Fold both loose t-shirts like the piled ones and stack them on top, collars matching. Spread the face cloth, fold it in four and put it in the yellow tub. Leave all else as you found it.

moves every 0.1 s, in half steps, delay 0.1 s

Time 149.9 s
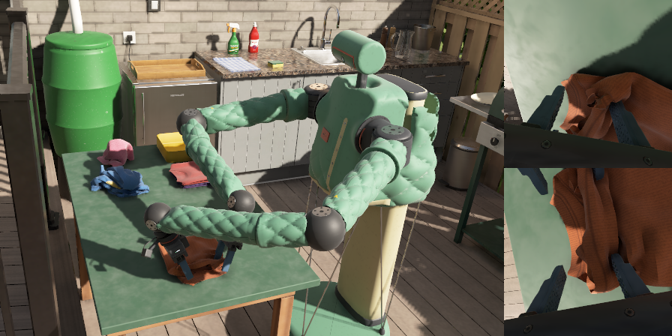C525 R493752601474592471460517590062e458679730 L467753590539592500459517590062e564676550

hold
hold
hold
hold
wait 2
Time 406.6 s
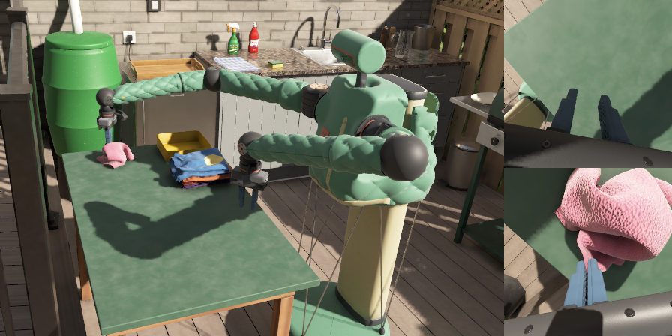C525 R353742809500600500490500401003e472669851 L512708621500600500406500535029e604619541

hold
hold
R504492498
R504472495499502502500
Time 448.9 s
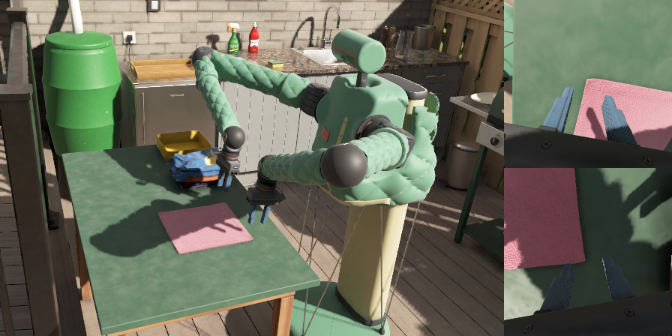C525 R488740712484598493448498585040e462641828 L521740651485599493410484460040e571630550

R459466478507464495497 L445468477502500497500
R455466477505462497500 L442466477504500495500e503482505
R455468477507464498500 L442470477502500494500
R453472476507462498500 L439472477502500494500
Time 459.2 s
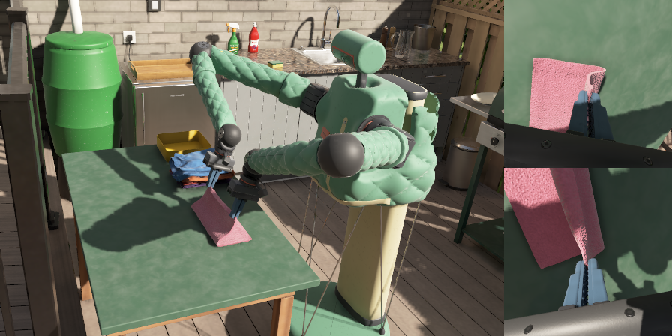C525 R478734700468594485415465462004e460635819 L502734646468594485415465462004e569625553

R540532517497500510500 L540534517497500510500e478530503
R534536514495500509500 L536536513495500509500
R531540512495500509500e487536487 L530540514495500509500
R527542511495500509500e489540481 L527542511495500509500
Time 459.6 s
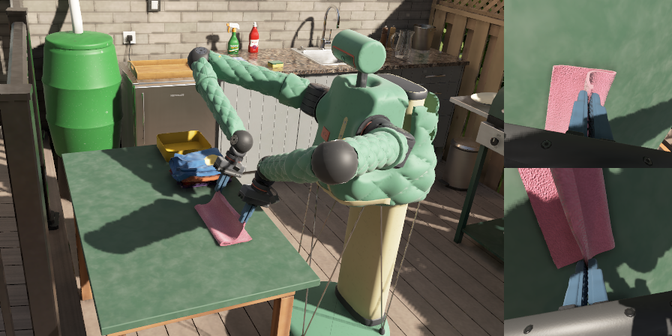C525 R485740704462591483417458463004e458641818 L510740650462591483417458463004e565631554

R519542508496500512500e488542480 L519544508495500509500
R513540506497500510500e488542486 L515540504495500509500
R509530502497500508500e492532488 L509530502497500508500
R506522502498500506500 L506522502498500506500
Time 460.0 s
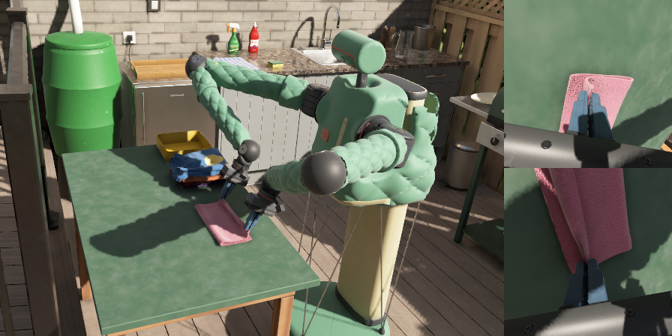C525 R489749706456588480420452464004e456649815 L514749651456588480420452464004e559640555

R504512501
L503502500
hold
hold
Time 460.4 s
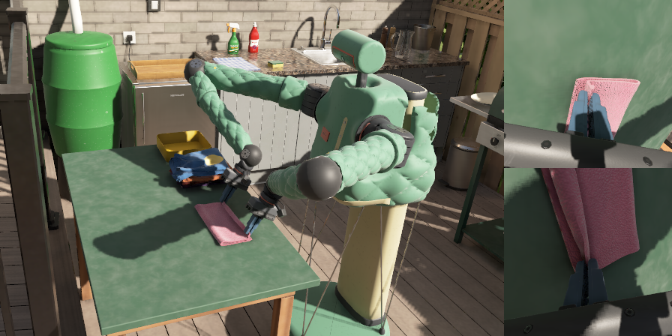C525 R490753706454586480421450464004e455652814 L514753652454587480421450465004e558643555

hold
hold
L501498498
R500498500 L501500498
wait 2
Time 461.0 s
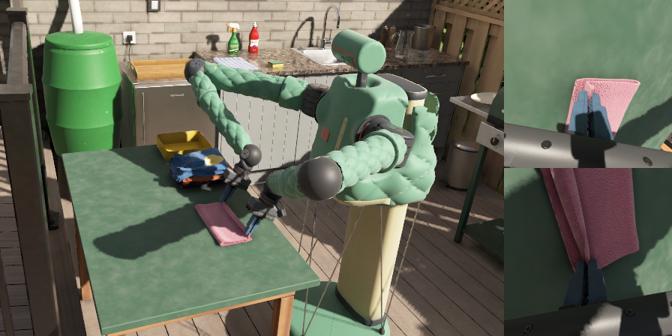C525 R489753706454587480421450464004e456652814 L514753651454587480421450465004e558643555

hold
R507496501501500498524 L510494503501500498524
R513494503 L516490505
R510494503501500498500 L515490504
L508494503500498500500
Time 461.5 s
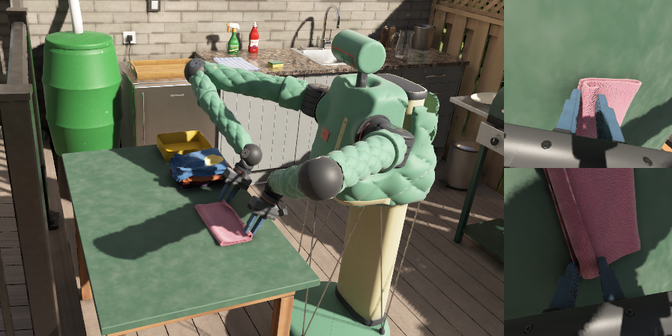C525 R491752706455587480421451464028e456652814 L516752652455587480420451464028e558643555

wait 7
R503498500
hold
hold
L510500503501502496500
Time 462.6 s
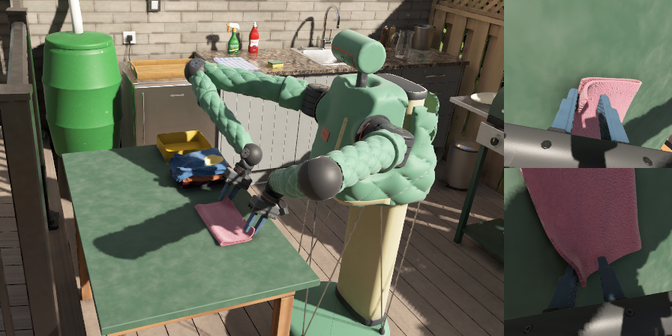C525 R491752706455587480420451464028e456651814 L516752652455587480421451464028e558643555

R504498498 L516500505502502491500e500494503
R506498499501500498500 L515498504502500494500e502494501
hold
hold
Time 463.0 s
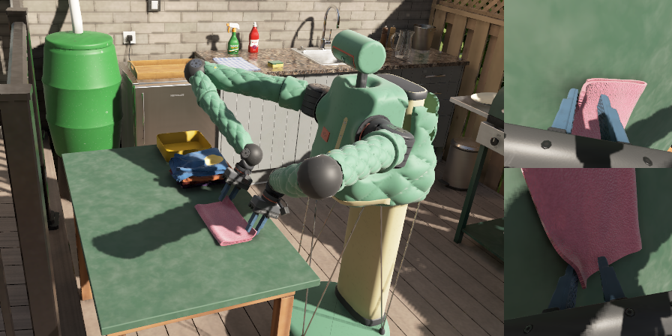C525 R491752706456588481420452464028e455652813 L518752653459589481419455464028e558642555

hold
R506500502502500491472 L506504502502500494472
R509502505504500485500 L508506503506500489500
R508502503504500488500 L508504503
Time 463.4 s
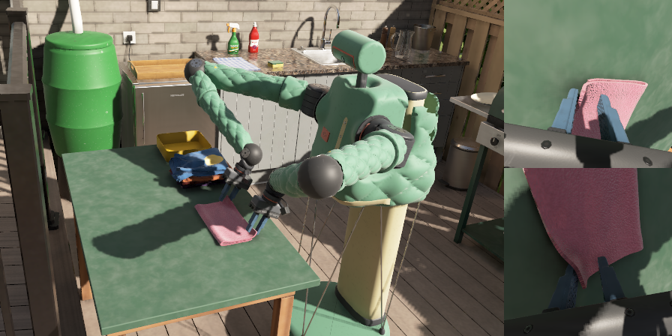C525 R491753707458589481419454463028e456651814 L519752653460590482418456463024e558642555

L504500501
hold
hold
hold
hold
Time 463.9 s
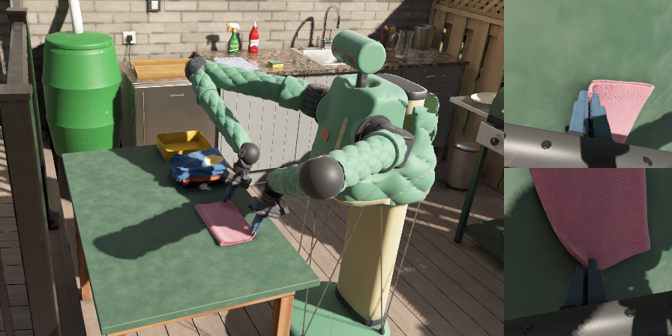C525 R492753707463591483417459463003e456651815 L519753654463591484417459462002e559642555

hold
R498488499501500498500 L498490499501500498500
R494480495501500496500e503478502 L494482495501500496500
R488472493502500494500 L488472493501500496500
R483468492502500494500 L485468490502500494500
R480470489504500495500 L480470489502500494500e518468494
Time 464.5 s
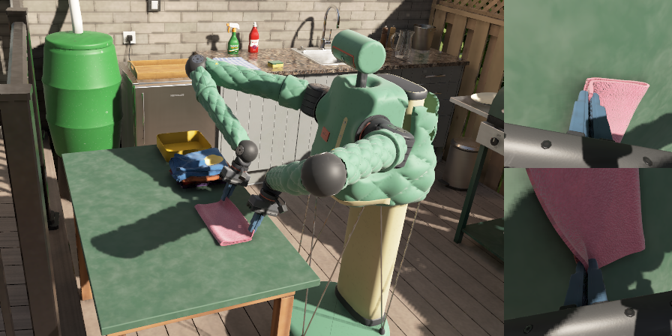C525 R490750706465592484416461462003e457647816 L518750653465592484416461462002e561639554

R474470487504500495500 L474470487502500494500e517466495
R471470485502500494500 L468472485502500494500e514472498
R467472484502500494500 L466472486502500494500e515478494
R468476485502498494500 L467476487502500494500e511484496
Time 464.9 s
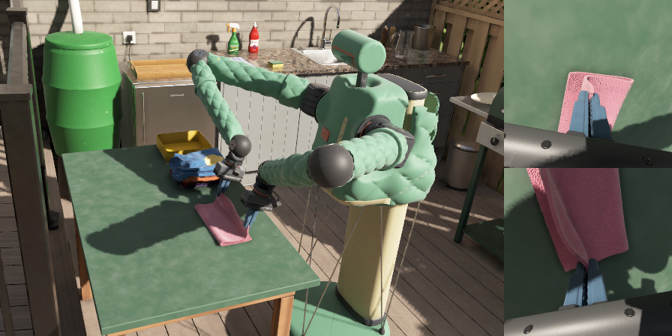C525 R485744704468594486414465462003e458641817 L512745650469594486414466462002e564632554

R473482486 L474482487e508488496
R488492493501500498500 L488494493e501498498
R500506500500500503500 L502506501499500502500e492510504
R513522506498500506500 L513522506498500506500e486524502
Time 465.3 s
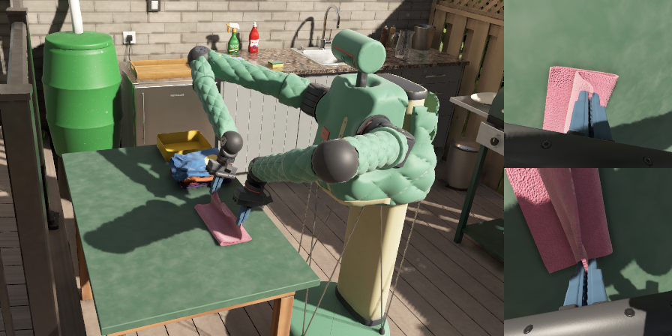C525 R480741701471595486414468461003e459638817 L507741648471595487413468461002e566629553

R521532509497500508500 L521532509497500508500e483534499
R524534509 L524536509e480536502
R524532509 L524532509499500502500e483530502
R521526509499500502500 L521526509499500502500e485530503
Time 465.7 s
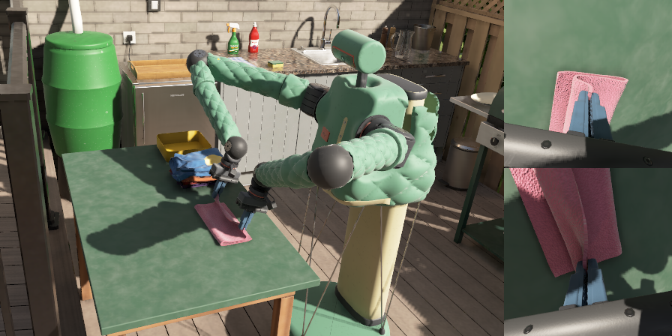C525 R483747703467593485415464461003e457643816 L510747649468593485415464462002e563634554

R521524509 L521522509e488528503
R516516505 L518518506500500503500e492522501
R512510504 L512510504
R509504502 L507506501
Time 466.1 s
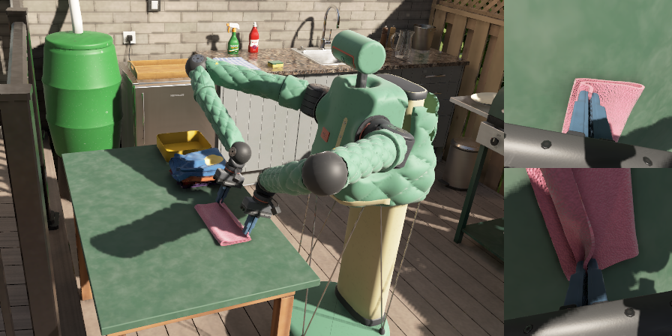C525 R486752704467593484415463462003e457647815 L514752651466593484415463462002e561639554

L504502501
hold
hold
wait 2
R498490499500500503500 L498488499
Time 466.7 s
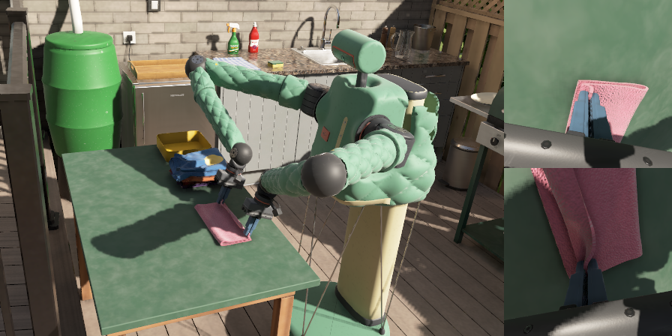C525 R487753704467593484415463462003e456648815 L514753651466593485415463462002e560640554

R496480499 L494478498
R492468497500500503500 L491466495499500502500
R489464494 L489460494
R486462492e504474501 L485458493e513468500
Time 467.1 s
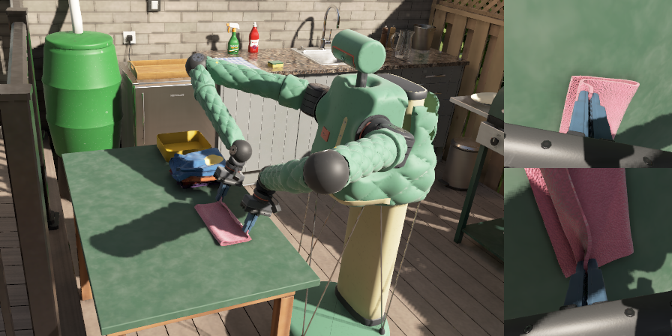C525 R485749704465592484416462462003e457646816 L513749650466593484416462462002e561637554

R483464492e504472501 L482460494e513468500
R483464492501500498500e504474501 L479460491501500498500e516470500
R482464491502502497500e504476501 L479462491502500494500
R480466489502500494500e506478502 L479462488502500494500
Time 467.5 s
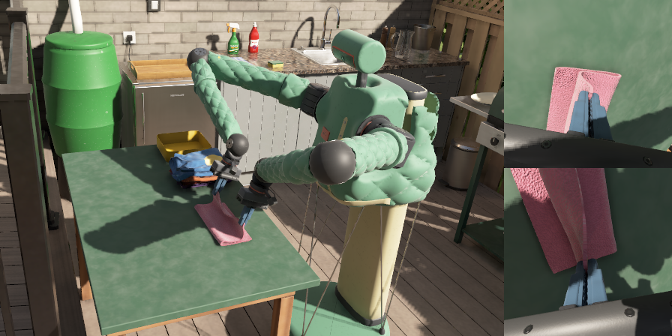C525 R482742702466593485416463462003e458640817 L508741649466593485415463462002e565631554

R477468490503500492500 L476466489503500492500
R477470490503500492500 L472468488502500494500
R474474487502500494500 L472472488502500494500
R470476486502500494500 L468474485502500494500
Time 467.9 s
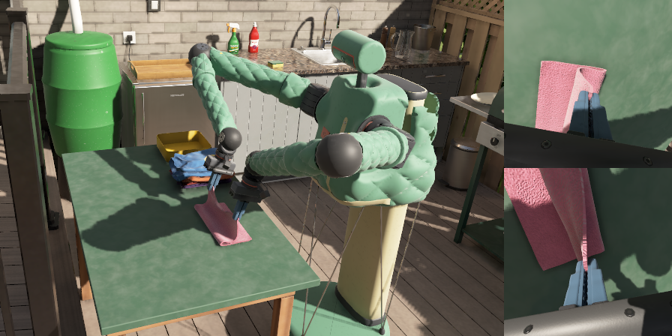C525 R477736700470594487414467461003e460636818 L503735646471595486414468461002e568625554

R468478485502500494500 L467478484503500492500e503492500
R468482485503500492500 L464482484503500492500e499492502
R467488484 L462486483504500495500e496496505
R462492483504500495500 L459490481504500495500
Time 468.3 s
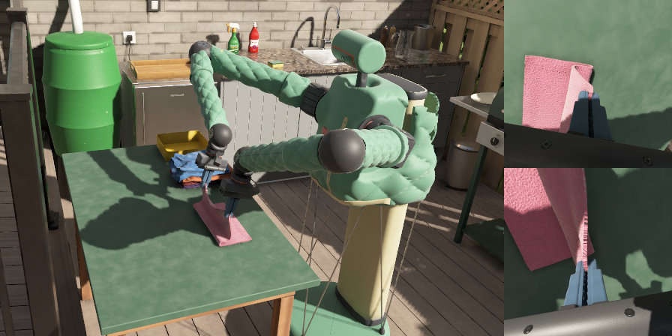C525 R470733697475596489412472461003e460633818 L495731643475596488412473461002e569622554

R459492481502500494500e493498479 L455492480502500494500
R461492482503500492500 L456494481502500494500
R466494486502500494500 L462496483502500494500
L479496491
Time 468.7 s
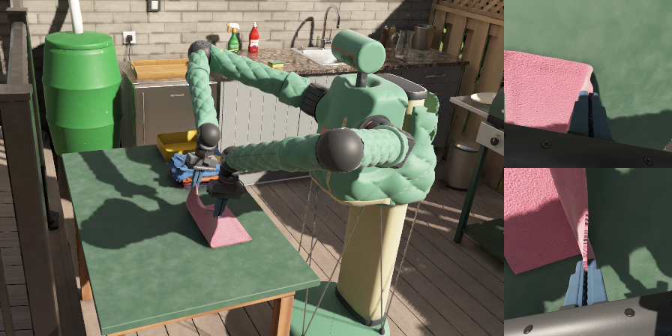C525 R461732693479597491411477460003e459632815 L486730639479597490411477460002e568622554

R500496500 L500496500500500500500
R519498508499500504500 L523498510499500504500
R534498514498500506500 L539500515498500506500
R545500518498500506500 L549502518498500506500
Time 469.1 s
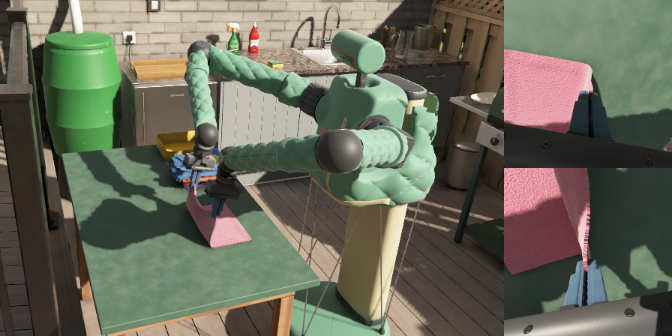C525 R462732693477597490412476460003e459632815 L487730639478597490411476460002e568622554

R546502519499500504500e500502503 L551502520496500505500e498502499
R543506516499500504500e498502499 L546506519498500503500e496500502
R539508515498500506500e498506499 L542508518498500506500e493504502
R534512514498500506500 L539512515498500506500e494514498
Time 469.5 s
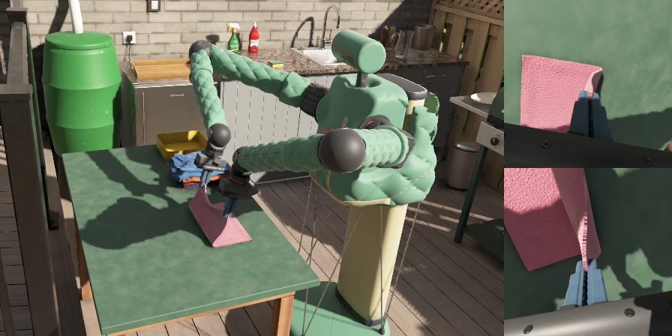C525 R471733697474596489413471461003e460632817 L496731643475596488412472461002e569622554

R536514513498500506500 L540516517498500506500e490516500
R536518513498500506500 L539522515498500506500e487522500
R533520513498500506500 L534524514498500506500e485522503
R528524512498500506500 L533526513498500506500e484524500
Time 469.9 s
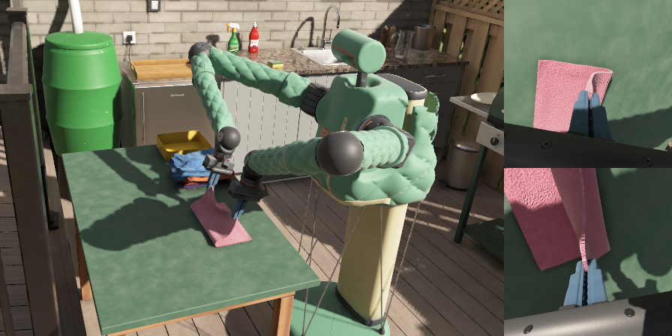C525 R477736700470594487414467461003e460634817 L503735647470595487414467462002e568624554

R527526511498500506500 L528528512498500506500e482526504
R524528509497500508500 L527530511498500506500
R524532509497500508500 L525536510497500508500
R519532508497500508500 L522536507497500508500
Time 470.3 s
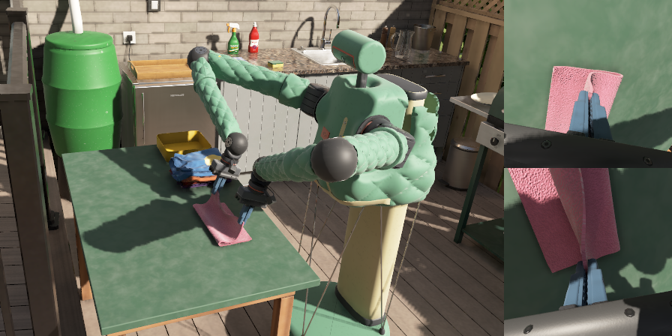C525 R482743702465593485415462462003e458639817 L509742649466593485415463462002e565629554

R516534505497500508500 L518538506497500508500
R512532504497500508500 L512534504497500508500e478534505
R508528503498500506500 L510532503498500506500
R506520502498500506500 L506526502498500506500e488536498
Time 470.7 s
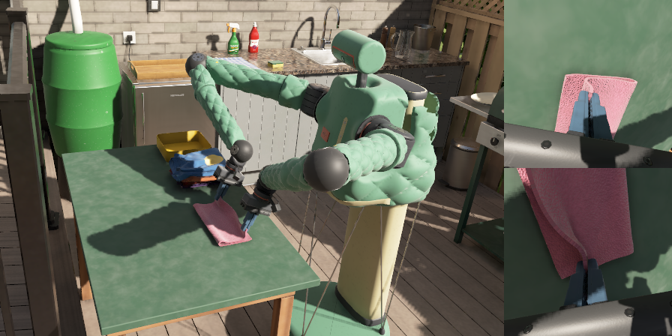C525 R485750704461591483417458463003e457646815 L512749650462591483417458463002e561636555

R504516501 L504518501e499542492
Le503530492
L503502500
hold
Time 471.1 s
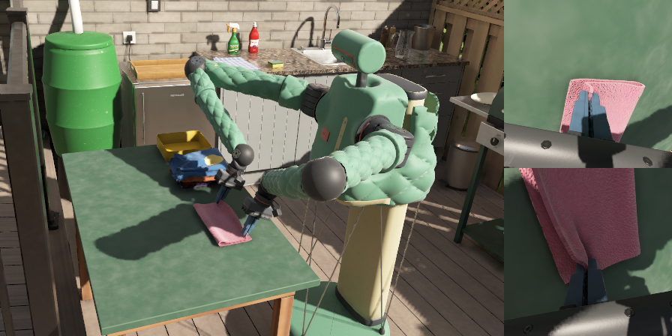C525 R485753704460590482418456464003e456649814 L512753650460590482418456463002e560642554

hold
hold
R508498503501498498519 L507494501500500497519
R515496504502498494525e500490500 L515492504501500496526
R524496509503500490500 L521492509503500492500
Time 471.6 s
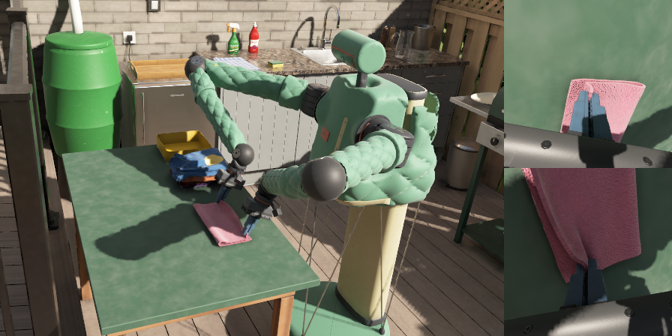C525 R486753704461590483418457463009e456649814 L513753651462591482417458463002e560643554

R527496511504500488500 L525496510506500489500
R528498512506500487500 L525498510506500487500
R531498512506500487500 L527500511506500487500
R531500512506500487500 L527500511506500487500e501494498
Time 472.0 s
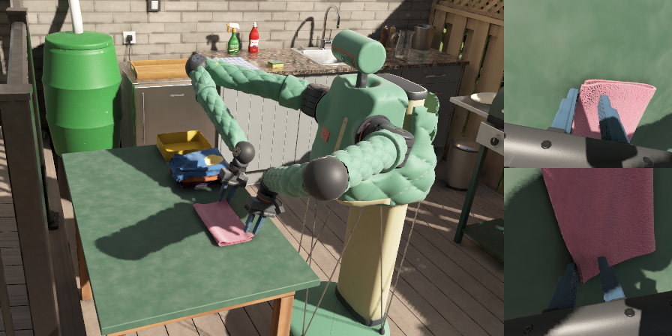C525 R491753707469594486414466461028e457647815 L518752653469594486414466462028e561642553

R533498513508500486500 L527500511506500487500
R531496512508500486500e498490496 L527496511506500487500
R530494511506500487500e501492498 L527494511507500485500
R525486510506500487500e503488502 L522486507506500487500
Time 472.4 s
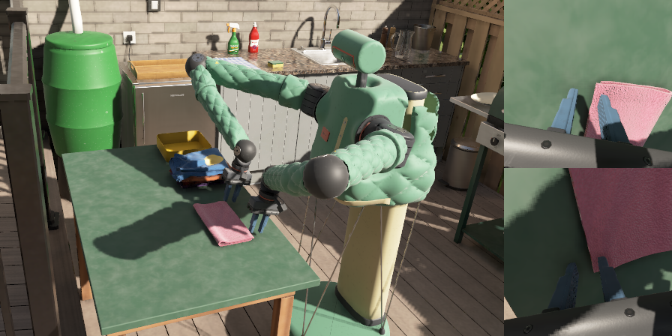C525 R497753709478597490412476460028e457646815 L523752655478597490411476461028e561641553

R519476508506500487500e505482504 L516478505504500488500
R512470504504500488500 L510472503506500489500
R504468501505500491500 L506468502506500489500
R500468497503500492500 L500468500505500491500
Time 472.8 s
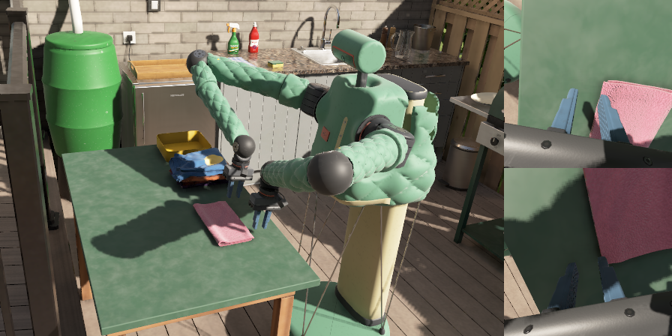C525 R500748711487599494410485459028e458642817 L525748656486599494410485460028e564637553

R495468496503500492500 L496468499503500492500
R492474497503500492500 L492472497502500494500e509480502
R489474494502500494500 L491474495502500494500
R489480494502500497500e501486498 L491480495
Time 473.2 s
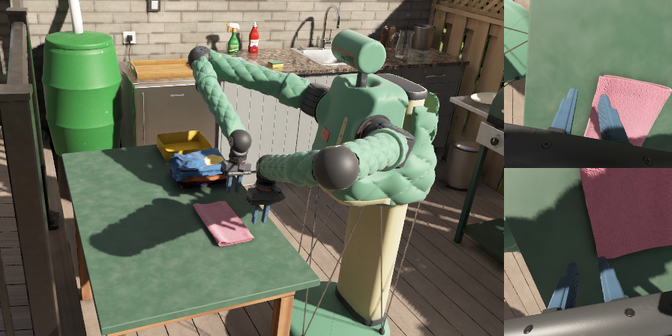C525 R499743710492600496409491459028e459639819 L524742656491600496409490460028e567633552

R491486495502500497500e500488497 L492484497502500497500
R497492498 L497492498501500498500
hold
hold
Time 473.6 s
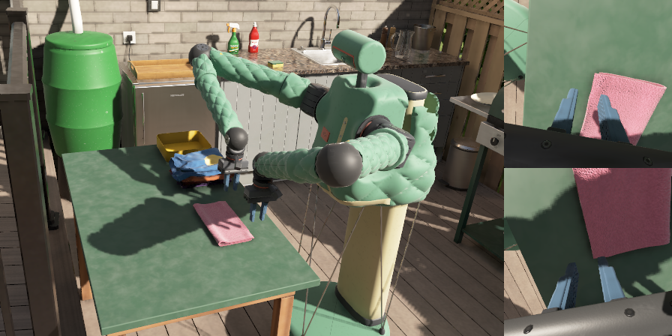C525 R497740709494600497409493459028e460636819 L522740655493600497409493459028e568631552

hold
hold
L503498500
L504498501
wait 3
R498492499500490500500 L501490493
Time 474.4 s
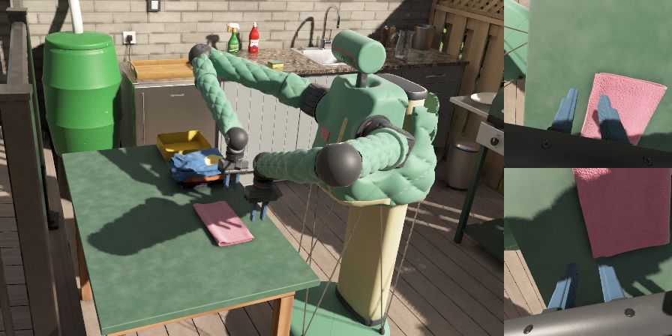C525 R497740709494600497409493459028e460636819 L523740655493600497409493459028e568631552

R496484499498482499500 L498480486500502497500
R490478500498472499500 L499470479
R488478498498466499503 L500466474501504498500
R487480497498464499500e506492512 L500464467502504497500
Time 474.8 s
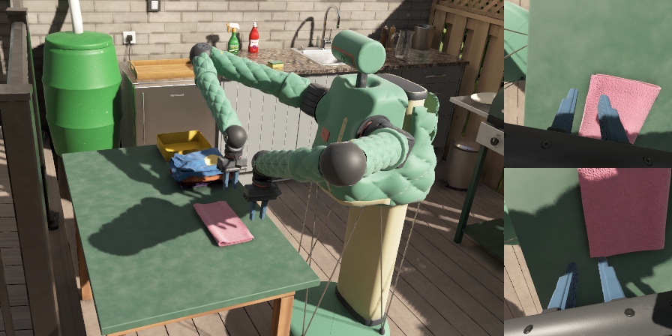C525 R495738709495600496414494449028e461635821 L522737653495600497408494460028e572629550

R487480497498464499500e506492512 L500464464501504496500
R487482497497462498500e507494513 L501464463501504496500
R487486497497462498500 L503466461
R487488497498464499500 L504466460501504498500e549490483
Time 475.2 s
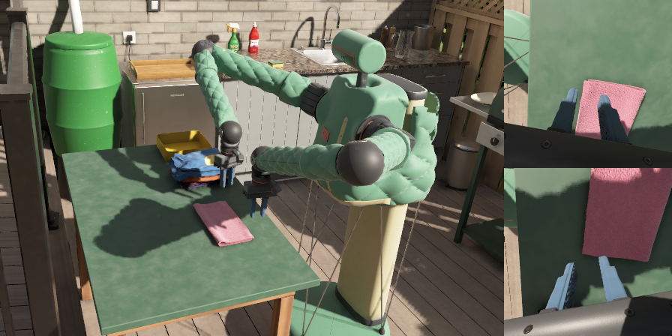C525 R492734708498600494431494428031e463633825 L522730646497600498407497463028e582626546

R487490497498464499500 L505464458500504497500e548494482
R487492497500464497500 L508464458501504496500e548500482
R487494497500462497503 L510468455501504496500e552502480
R485496496497462500500 L512468453501506498500e554500484
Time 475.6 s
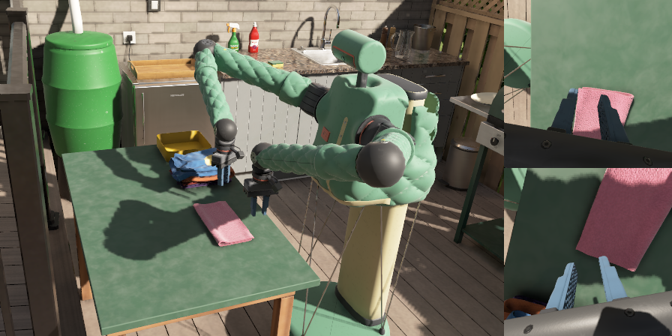C525 R489733708501600492452494413031e464633827 L523723637499600499406499465028e593625542

R485498496494462501500 L514468453501508498503
R487502497494464501500 L514466450500512500500
R487504497495464503500 L515466448498512499500
R485508496495464503500 L516468444498512499500
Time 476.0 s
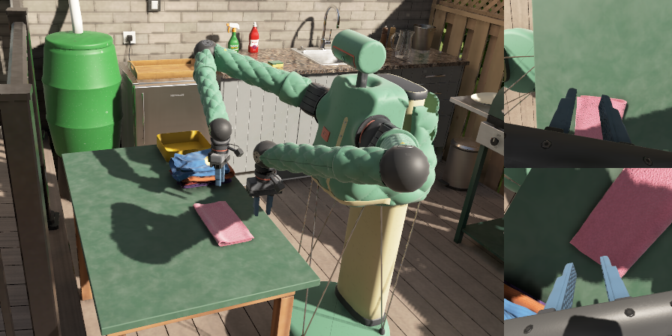C525 R486733707504599490477491403034e464634829 L525717627500600500404500471031e607625538

R484510495495464503500e495510496 L517468442500512500504e564512487
R484512495495464503503 L518468438500512500500e567514487
R485514496495462503500 L521468435500512500500e567516489
R485518496495464503500 L522470433498512499500
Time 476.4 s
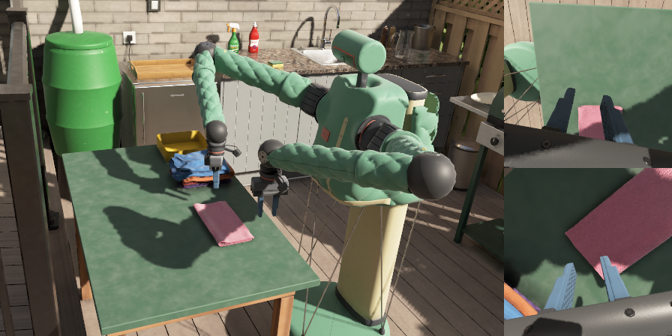C525 R482735706504599488503487401034e464636829 L529711615500600500402500480035e622628535

R485520496495464503500 L522470433497512500504
R487520494495466503500 L522472436499512502500
R488518496495470503500 L520476442500510500500
R490516497496476502500 L518480455498508499500
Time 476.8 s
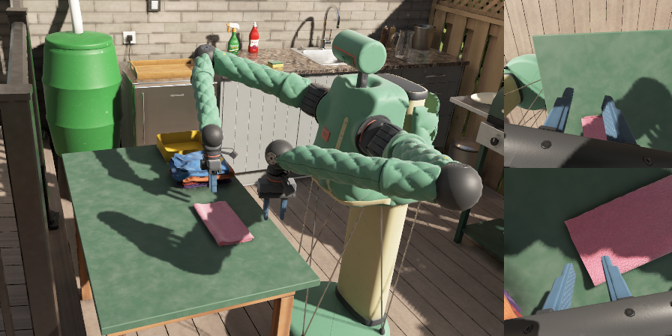C525 R479740704506599485528484405037e463640830 L533705601500600500401500488039e638633533

R493512499497484500500 L512484469498506499500
R497506500499492502500 L507490485
hold
hold
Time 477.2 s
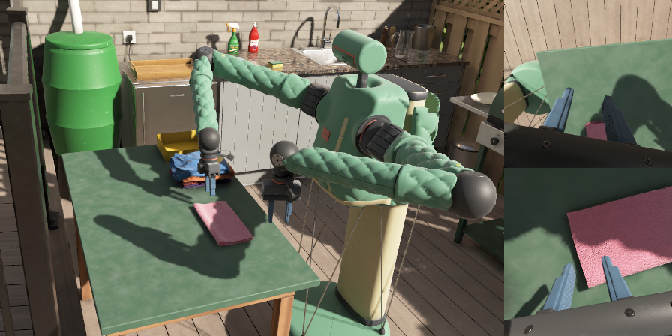C525 R478743704507598484540483410037e463642829 L536703594500600500400500492039e646637532

hold
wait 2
R499498504 L500496503e485486503
L499494504e486488502
hold
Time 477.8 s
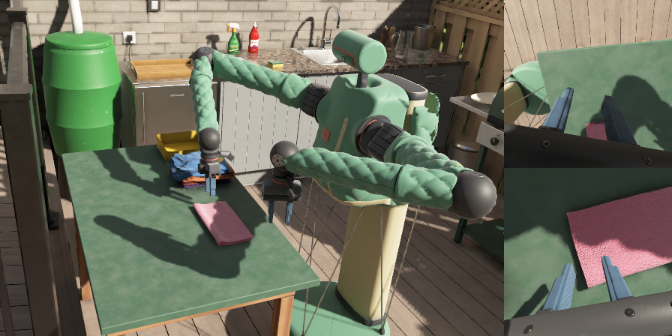C525 R478743703506599484540483410037e463642829 L536703594500600500400500492039e646637533

L502498504
hold
R503500502e496498489
R503514502503498500500e491502483
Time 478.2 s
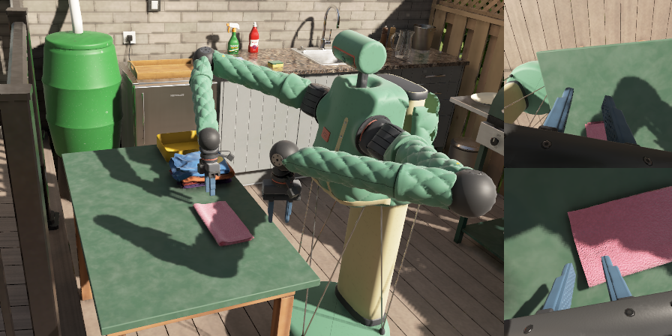C525 R477743704506599484540483410037e463642830 L536702594500600500400500492039e646636533

R502528501504498501500e487510472
R502538501504500501500e485516470
R500540503506500502500
R502540504506500502500
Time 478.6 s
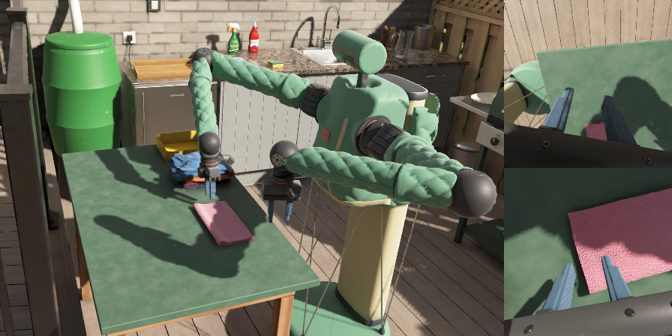C525 R478748704506599487541485410037e461643826 L536702594500600500400500492039e646636533

R503536502506500502500
R503522502
hold
hold
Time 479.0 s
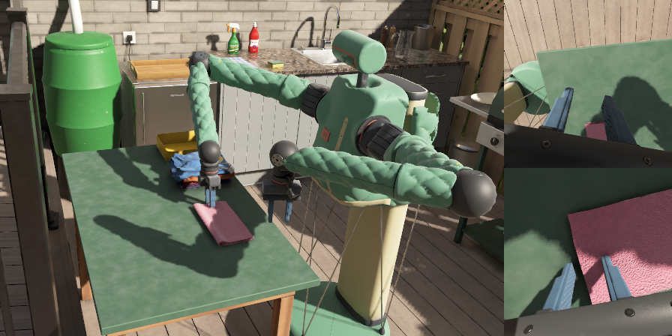C525 R478755704505599491541489409037e459646822 L536702594500600500400500492039e646636533

hold
R502500501
R499502502499500502500
R499504502
R500502503
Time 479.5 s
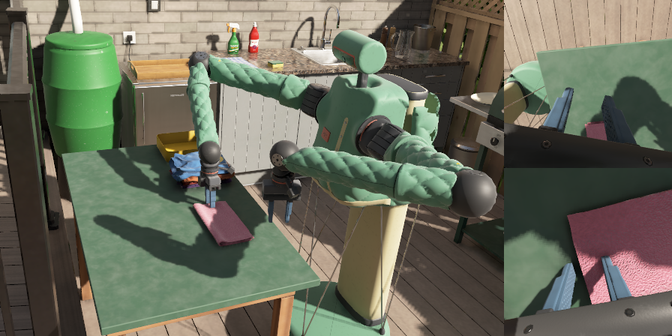C525 R478756704505599490541489410037e459646822 L536702594500600500400500492039e646636533

R502502501
R502504501
R502502501500500500497
R503500500498500499500
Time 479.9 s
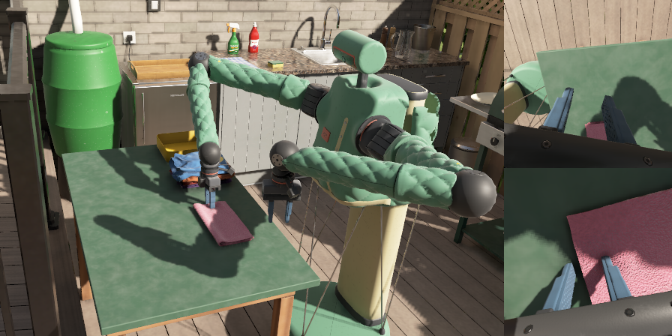C525 R478757704504599490541489410037e459647821 L536702594500600500400500492039e646636533

R503500500497500500494
R502502497496500499500
R502502497496500499496
R504502498497500498500
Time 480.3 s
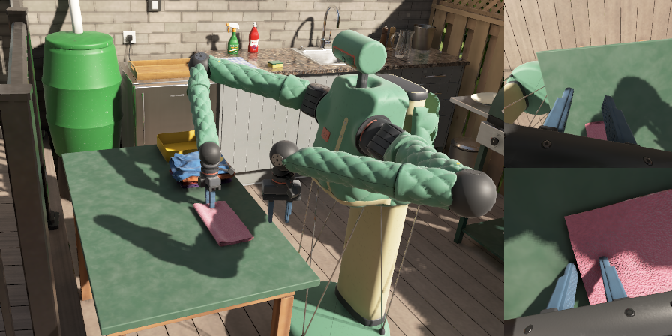C525 R478757703505599488541487410030e459647822 L536702594500600500400500492039e645636533

R503502500497502498496
R504502498494502498500
R504502498492500497497
R504502498491500495500
